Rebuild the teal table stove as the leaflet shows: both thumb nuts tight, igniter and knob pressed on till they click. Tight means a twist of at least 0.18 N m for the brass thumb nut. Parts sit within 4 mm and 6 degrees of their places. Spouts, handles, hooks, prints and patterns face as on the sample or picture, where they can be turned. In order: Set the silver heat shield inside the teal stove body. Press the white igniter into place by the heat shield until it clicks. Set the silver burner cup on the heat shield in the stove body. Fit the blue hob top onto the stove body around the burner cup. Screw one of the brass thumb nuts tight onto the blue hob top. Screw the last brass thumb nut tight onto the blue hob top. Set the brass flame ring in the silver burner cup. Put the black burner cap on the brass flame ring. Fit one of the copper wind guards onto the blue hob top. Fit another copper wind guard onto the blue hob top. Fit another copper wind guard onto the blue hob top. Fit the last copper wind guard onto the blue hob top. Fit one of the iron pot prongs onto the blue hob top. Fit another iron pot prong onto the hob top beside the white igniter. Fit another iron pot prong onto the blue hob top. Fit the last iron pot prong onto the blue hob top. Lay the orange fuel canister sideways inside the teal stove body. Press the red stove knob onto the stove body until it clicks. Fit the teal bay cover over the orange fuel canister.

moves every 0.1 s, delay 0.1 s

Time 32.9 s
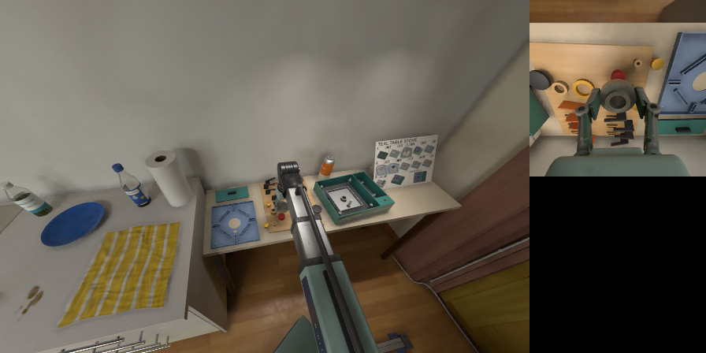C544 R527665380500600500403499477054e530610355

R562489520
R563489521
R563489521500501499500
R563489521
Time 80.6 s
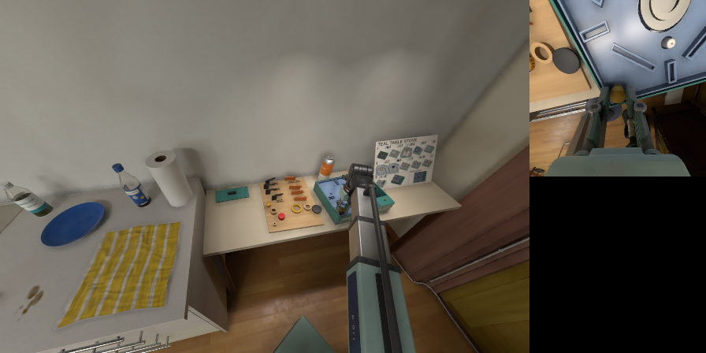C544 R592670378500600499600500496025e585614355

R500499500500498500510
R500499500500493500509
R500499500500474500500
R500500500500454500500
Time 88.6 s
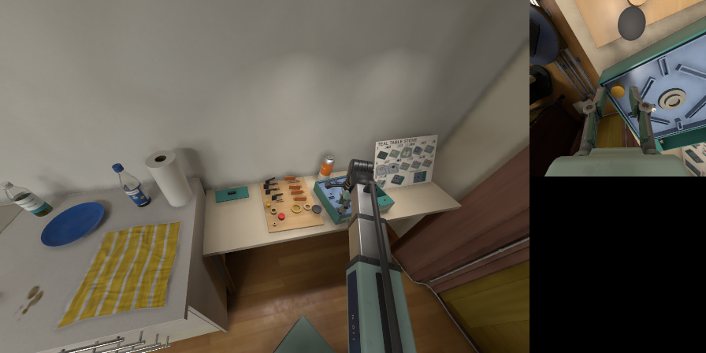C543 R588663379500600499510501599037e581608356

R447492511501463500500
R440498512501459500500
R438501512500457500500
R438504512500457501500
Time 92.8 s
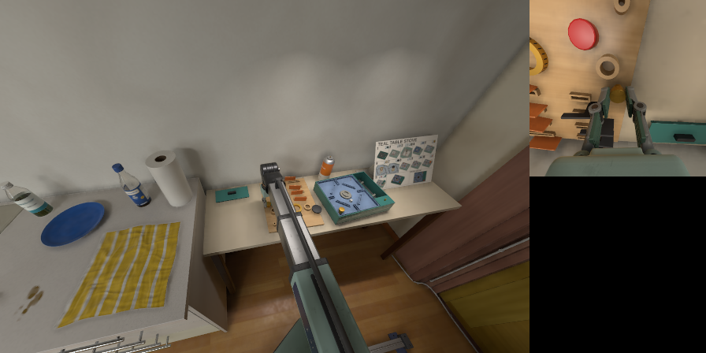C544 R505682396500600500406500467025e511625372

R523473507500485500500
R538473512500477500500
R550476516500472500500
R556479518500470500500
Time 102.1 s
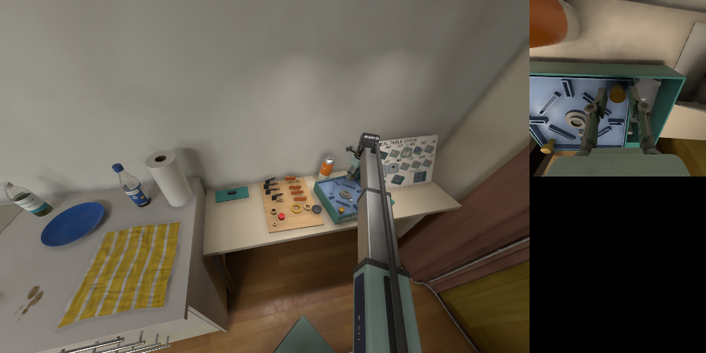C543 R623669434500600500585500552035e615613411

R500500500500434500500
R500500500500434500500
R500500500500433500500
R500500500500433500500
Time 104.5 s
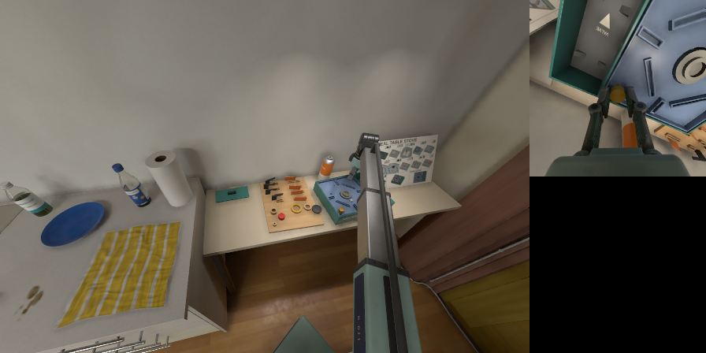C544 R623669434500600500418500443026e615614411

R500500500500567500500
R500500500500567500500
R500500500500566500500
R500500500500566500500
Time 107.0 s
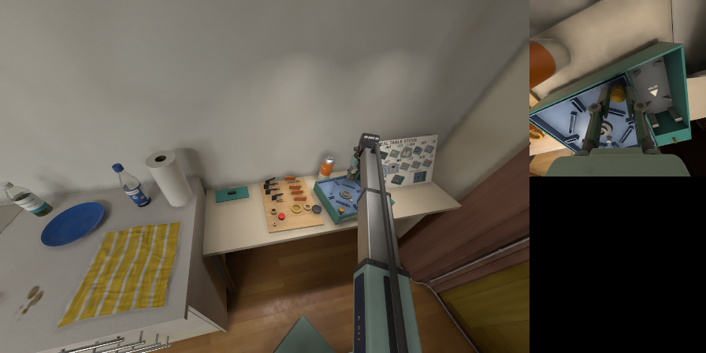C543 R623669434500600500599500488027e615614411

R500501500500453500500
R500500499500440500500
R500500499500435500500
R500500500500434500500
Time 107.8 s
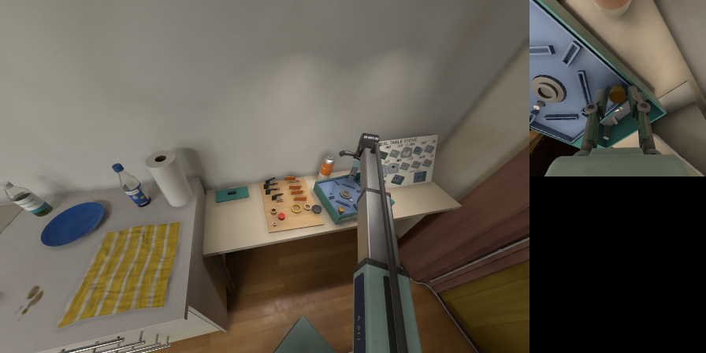C543 R623670434500600500530500595034e615614411

R500500500500434500500
R500500500500434500500
R500500500500435500500
R500500500500434500500
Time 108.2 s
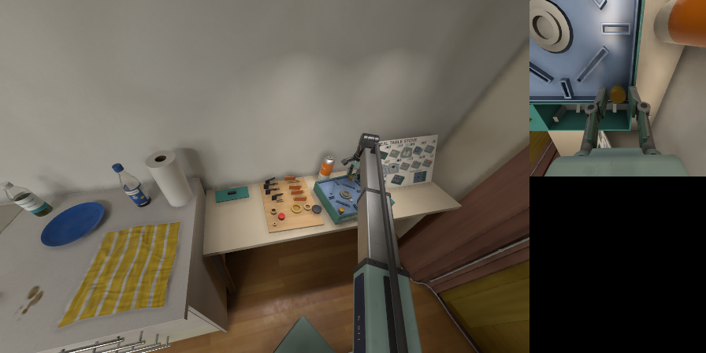C543 R623670434500600500451500587034e615614411

R500500500500434500500
R500500500500434500500
R500500500500434500500
R500500500500434500500
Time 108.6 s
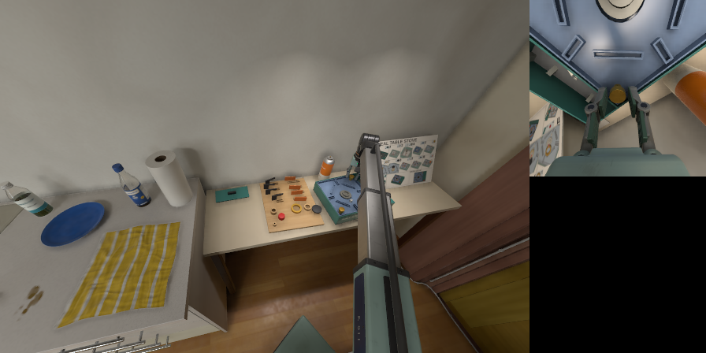C543 R623670434500600500403500524034e615614411

R500500500500433500500
R500500500500433500500
R500500500500434500500
R500500500500434499500
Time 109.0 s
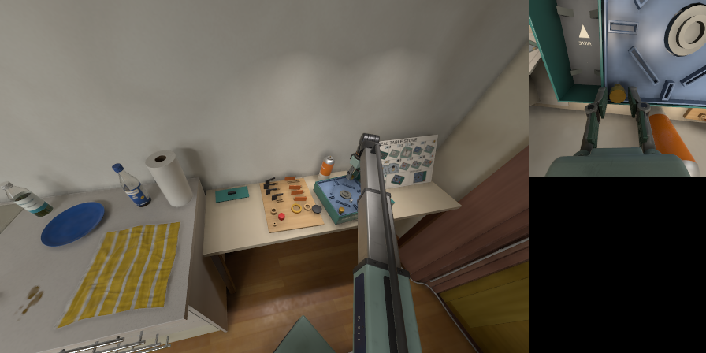C544 R623670434500600500416500445034e615614411

R500500500500438499489
R500500500500458500500
R500500500500485500500
R500500500500519500500
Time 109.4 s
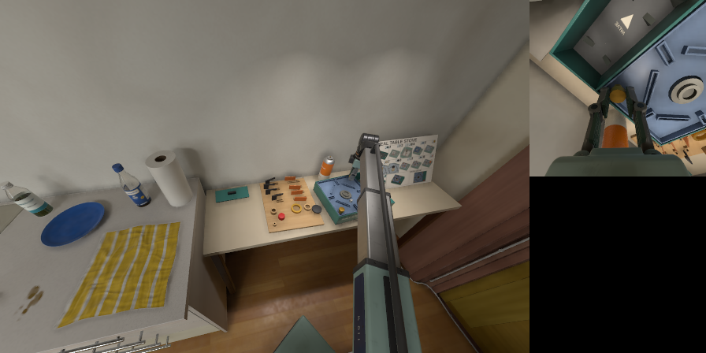C543 R623670434500600500467500406026e615614411

R500500500500545500500
R500500500500560500496
R500500500500565500500
R500500500500566500500
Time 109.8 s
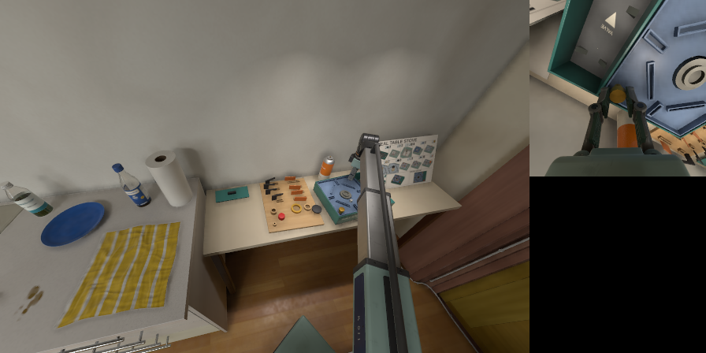C544 R623670434500600500424500435025e615614411

R500500500500567500500
R500500500500567500500
R500500500500566500500
R500500500500566500500
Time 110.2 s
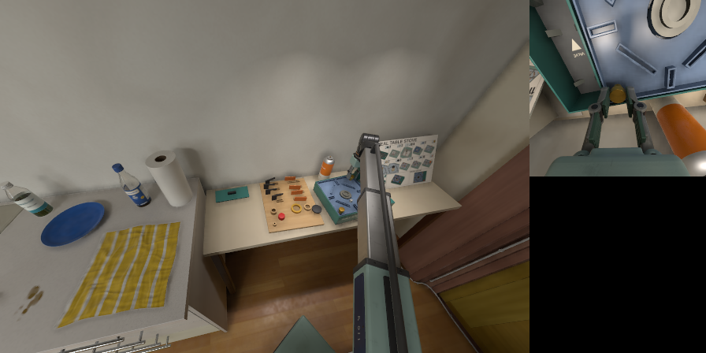C544 R623670434500600500401500512025e615614411

R500500500500566500500
R500500500500566500500
R500500500500566500500
R500500500500566500500
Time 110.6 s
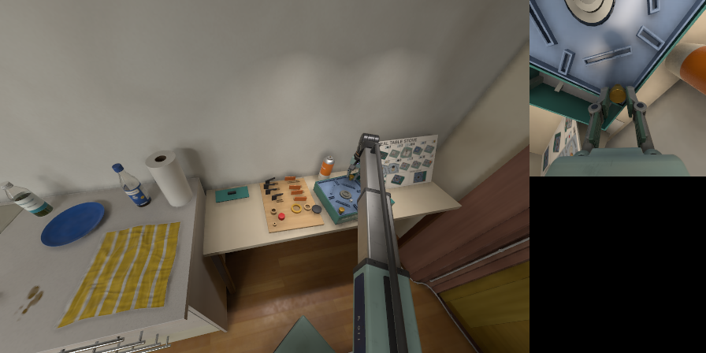C544 R623670434500600500440500580025e615614411

R500500500500566500500
R500499500500566500500
R500499500500566500500
R500499500500566500500
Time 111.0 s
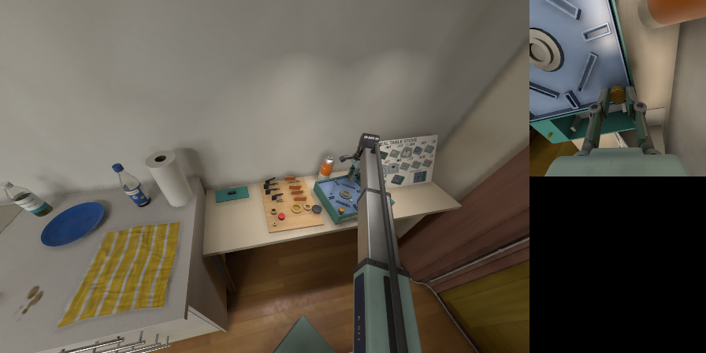C544 R623670434500600500518500598025e615614411

R500499500500567500500
R500499500500567500500
R500499500500567500500
R500499501500566500500
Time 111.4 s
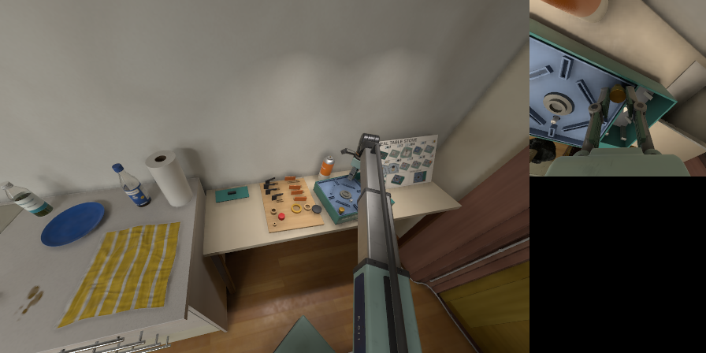C544 R623670434500600500584500554025e615614411

R500499501500562500500
R500499501500543500500
R500499501500522500500
hold
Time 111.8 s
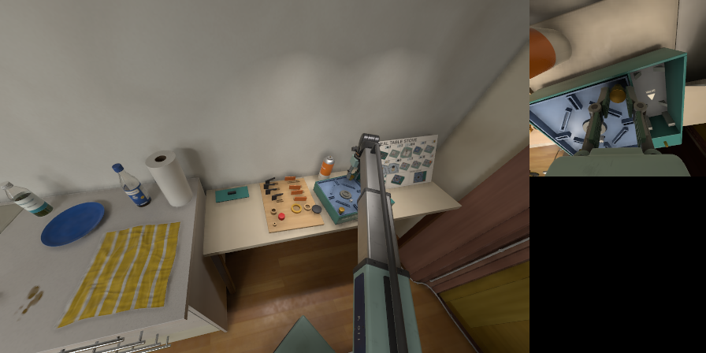C544 R623670434500600500600500491025e615614411

hold
hold
R500499501500498500510
R500499501500492500509
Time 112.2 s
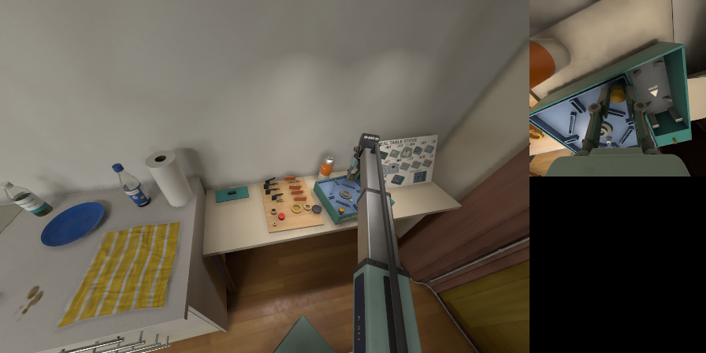C544 R623670434500600500599500488025e615614411

R500499501500473500500
R500499500500453500500
R500500499500440500500
R500500499500435500500
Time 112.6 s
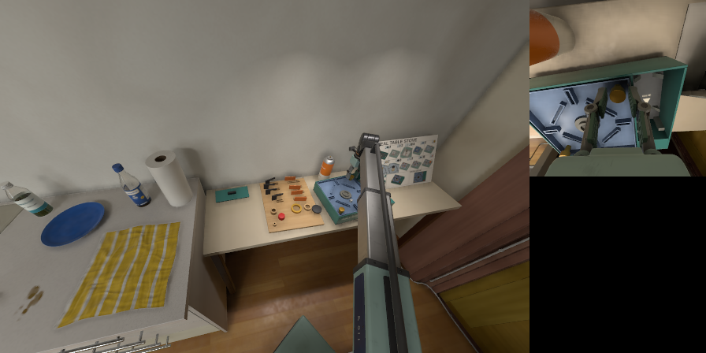C544 R623670434500600500594500534035e615614411

R500500500500434500500
R500500500500434500500
R500500500500434500500
R500500500500433500500
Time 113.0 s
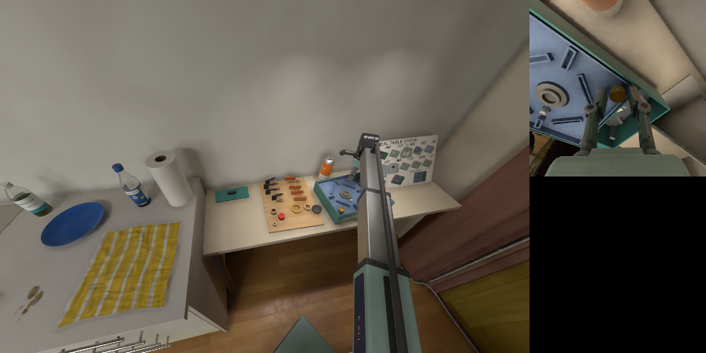C544 R623670434500600500540500592035e615614411

R500500500500433500500
R500500500500434500500
R500500500500434500500
R500500500500435500500
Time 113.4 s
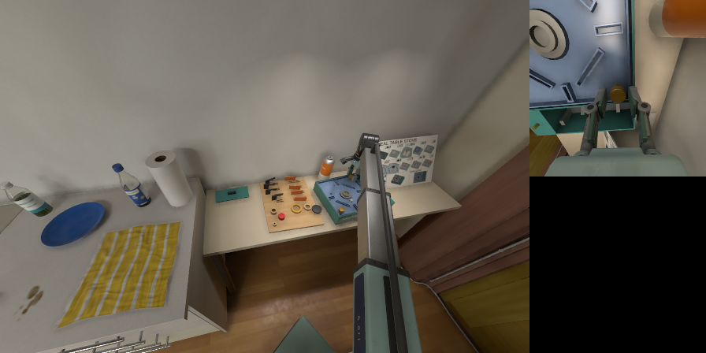C543 R623670434500600500460500592035e615614411

R500500500500434500500
R500500500500434500500
R500500500500434500500
R500500500500434500500
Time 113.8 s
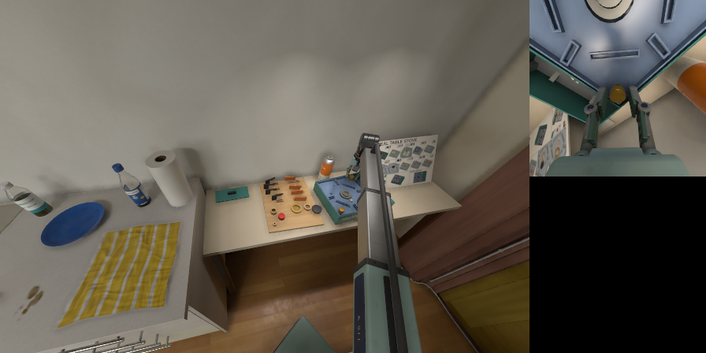C543 R623670434500600500406500534035e615614410

R500500500499434500500
R500500500499433500500
R500500500500433500500
R500500500500434500500
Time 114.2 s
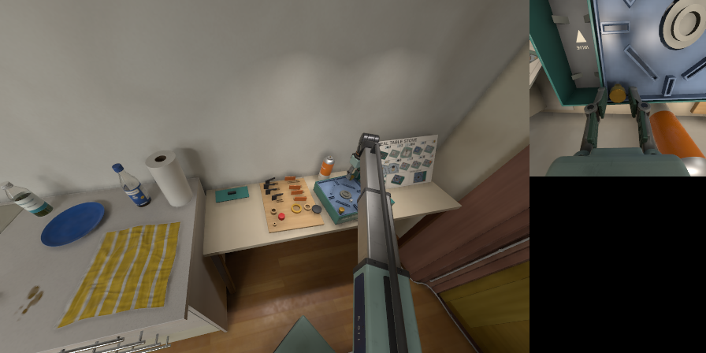C544 R623670434500600500411500454035e615614411

R500500500500434500500
R500500500500438500488
R500500500500458500500
R500500500500485500500
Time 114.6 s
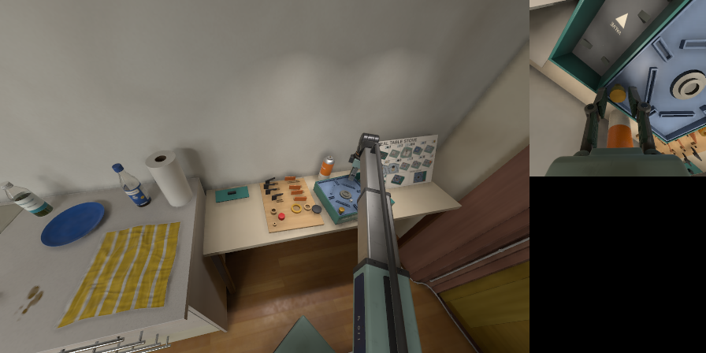C543 R623670434500600500464500407026e615614411

R500500500500519500500
R500500500500545500500
R500500500500560500500
R500500500500565500500
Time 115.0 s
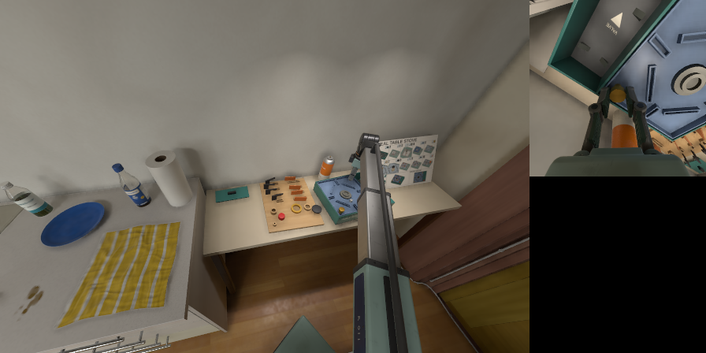C544 R623670434500600500431500428026e615614411

R500500500500566500500
R500500500500567500500
R500500500500567500500
R500500500500566500500
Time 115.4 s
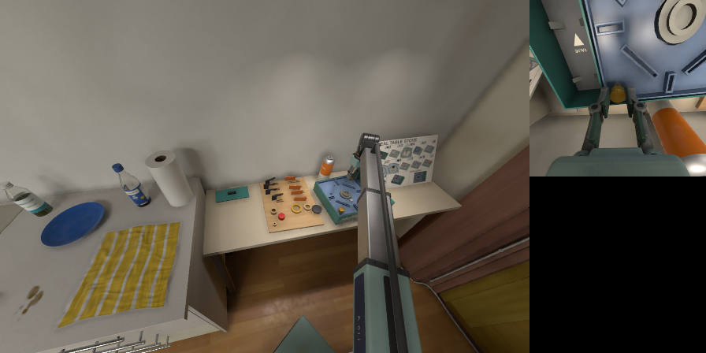C544 R623670434500600500400500502026e615614411

R500500500500566500500
R500500500500566500500
R500500500500566500500
R500500500500566500500
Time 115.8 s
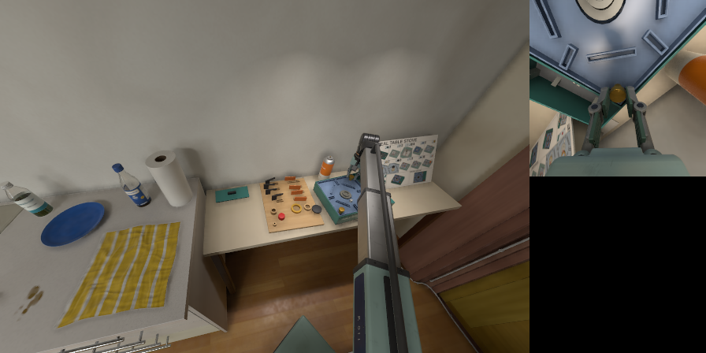C544 R623670434500600500433500574026e615614411

R500500500500566500500
R500500500500566500500
R500500500500566500500
R500500500500500500500
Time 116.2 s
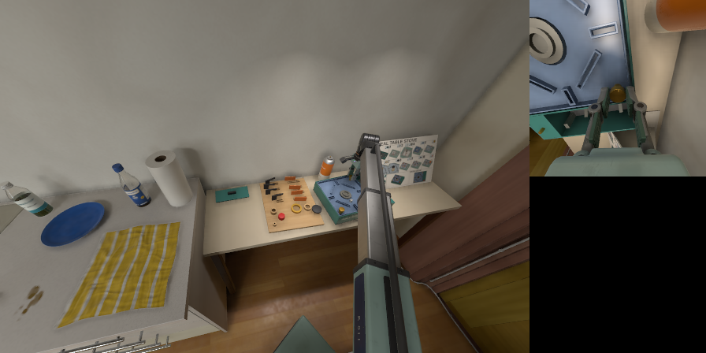C543 R623670434500600500507500600026e615614411

R500500500500477500505
hold
hold
hold
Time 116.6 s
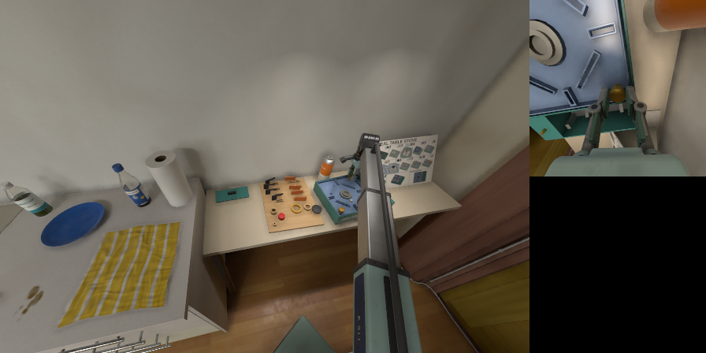C543 R623670434500600500488500599026e615614411

R500500500500499500490
R500500500500500500500
R500500500500501500500
R500500500500504500500
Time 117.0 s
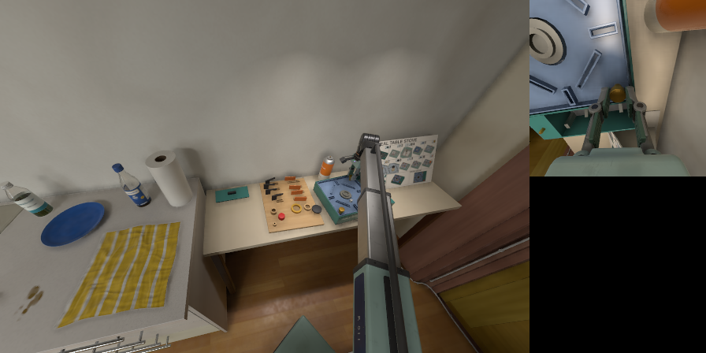C543 R623670434500600500487500599025e615614411

R500500500500508500500
R500500500500512500500
R500500500500513500500
R500500500500513500500
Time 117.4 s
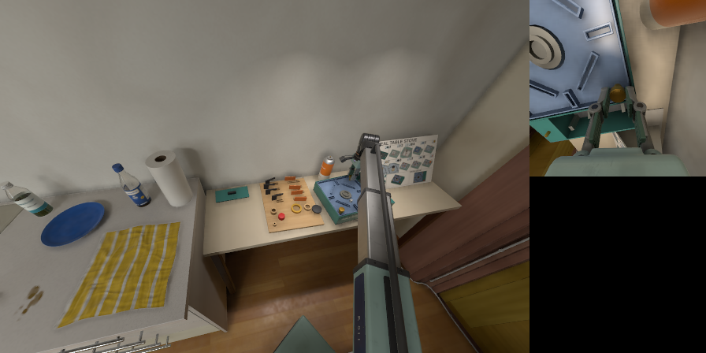C543 R623670434500600500498500600025e615614411

R500500500500512500500
R500500500500509500500
hold
hold
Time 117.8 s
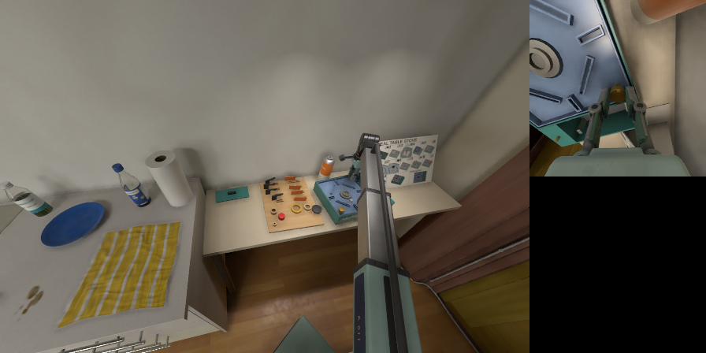C543 R623670434500600500508500600025e615614411

hold
R500500500500501500512
hold
hold
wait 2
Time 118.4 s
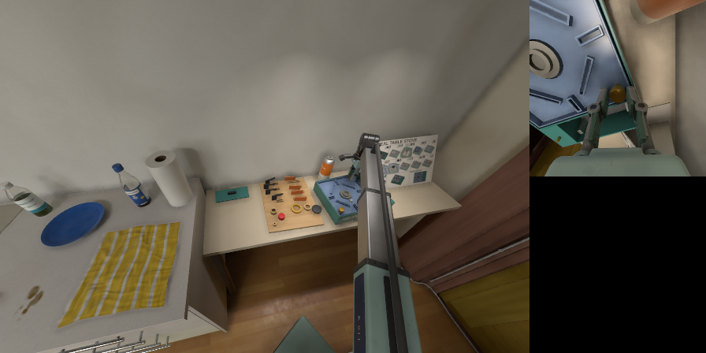C543 R623670434500600500509500600037e615614411

hold
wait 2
R499490500500499500500
R496481498500498500500
R485476492500493500500
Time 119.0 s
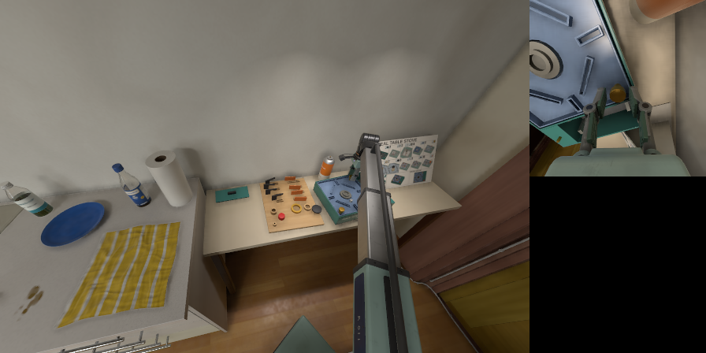C544 R623668434500600500509500600037e614611410

R472479484500488500534
R458487478500484500500
R448493474500481500500
R443498471500480500500
